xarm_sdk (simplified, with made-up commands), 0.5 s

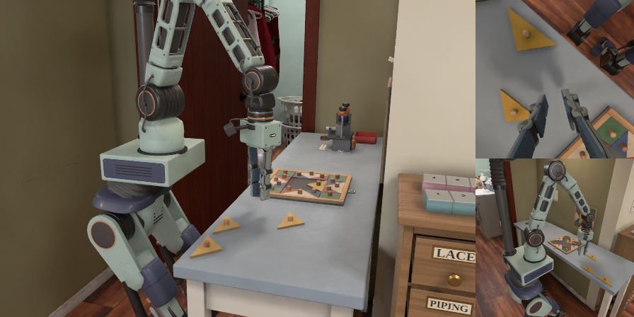R 367 -120 64, 0 1 -100, -81 59 0, 28. Base. Camera 668 -1214 461, -30 92 -27, 95 31 0
arm.set_servo_cartesian([366.6, -120.0, 64.4, 179.8, 0.5, -125.9])
arm.set_gripper_position(171)
base.move(0.0, 0.0, 0.0)

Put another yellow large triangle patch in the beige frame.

arm.set_servo_cartesian([321.2, -210.8, 58.6, 180.1, -0.1, -138.2])
